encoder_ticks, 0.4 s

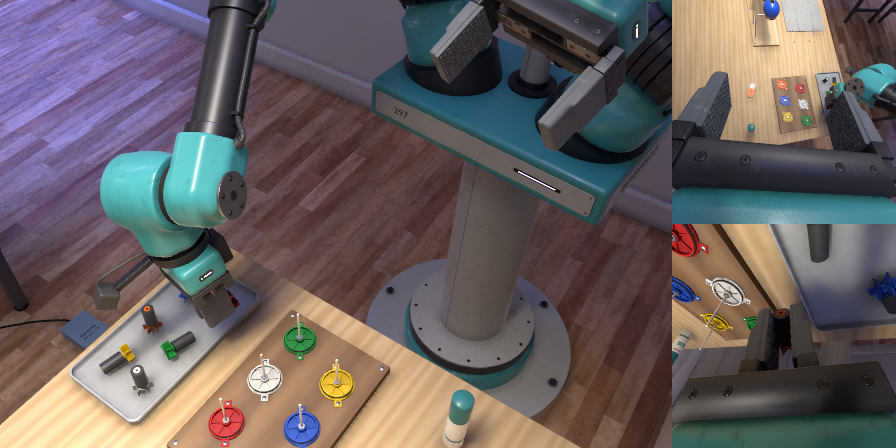R joints -16 58 73 -4 55 29, 725 -31 76, -8 27 -96, -17 -95 -25, 15. L joints -8 4 119 -90 8 -107, 618 242 472, 85 -16 -51, -17 -98 3, 94. Camera 1012 425 769, -52 -45 -72, -66 76 0
1863,2713,2874,2006,2670,2373,15,1953,2090,3401,1026,2143,836,94

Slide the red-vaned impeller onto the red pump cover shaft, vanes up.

1845,2672,3021,1785,2580,2247,0,1953,2090,3401,1025,2143,836,94
